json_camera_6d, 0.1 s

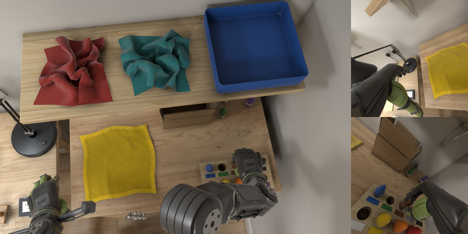R 199 151 980, 3 24 97, -4 -97 24, 8, tips 15 34 124, 24 58 126, 6 57 125, -10 43 56, -22 42 51. L -308 221 836, -1 32 95, 50 82 -27, 96, tips 15 12 123, 21 -106 124, 4 -106 125, -13 -107 122, -28 -104 102. Base. Camera 1044, 1 -32 -95
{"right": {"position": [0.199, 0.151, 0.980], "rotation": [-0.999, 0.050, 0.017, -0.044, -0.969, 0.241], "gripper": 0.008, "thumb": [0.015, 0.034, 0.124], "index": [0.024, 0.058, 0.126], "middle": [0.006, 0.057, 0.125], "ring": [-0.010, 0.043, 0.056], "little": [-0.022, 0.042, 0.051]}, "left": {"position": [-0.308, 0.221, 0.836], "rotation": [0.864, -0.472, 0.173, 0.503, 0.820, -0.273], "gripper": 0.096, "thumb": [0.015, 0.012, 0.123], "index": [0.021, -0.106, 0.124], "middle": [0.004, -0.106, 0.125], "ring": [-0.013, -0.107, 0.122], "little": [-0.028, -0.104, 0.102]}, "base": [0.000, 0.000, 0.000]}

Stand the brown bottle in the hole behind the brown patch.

{"right": {"position": [0.199, 0.151, 0.983], "rotation": [-0.999, 0.049, 0.017, -0.043, -0.970, 0.241], "gripper": 0.000, "thumb": [0.017, 0.049, 0.120], "index": [0.022, 0.047, 0.122], "middle": [0.006, 0.053, 0.124], "ring": [-0.011, 0.043, 0.056], "little": [-0.021, 0.041, 0.051]}, "left": {"position": [-0.308, 0.221, 0.836], "rotation": [0.864, -0.473, 0.172, 0.503, 0.820, -0.272], "gripper": 0.096, "thumb": [0.015, 0.012, 0.123], "index": [0.021, -0.106, 0.124], "middle": [0.004, -0.106, 0.125], "ring": [-0.013, -0.107, 0.122], "little": [-0.028, -0.104, 0.102]}, "base": [0.000, 0.000, 0.000]}
